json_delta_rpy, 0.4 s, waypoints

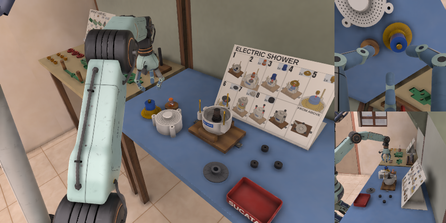R 495 323 164, 1 1 -100, -11 99 1, 58, tips 0 -37 146, 32 18 146, -32 19 147. Camera -94 -310 658, 58 55 -60, 62 -77 -11

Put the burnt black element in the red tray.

{"arm": {"position": {"x": 12.0, "y": -99.1, "z": 43.7}, "rotation": {"roll": -0.3, "pitch": 0.3, "yaw": -0.8}, "thumb": {"thumb_x": 0.0, "thumb_y": 0.2, "thumb_z": 0.0}, "index": {"index_x": 0.5, "index_y": 0.6, "index_z": 0.0}, "middle": {"middle_x": -0.2, "middle_y": -0.2, "middle_z": -0.1}}}
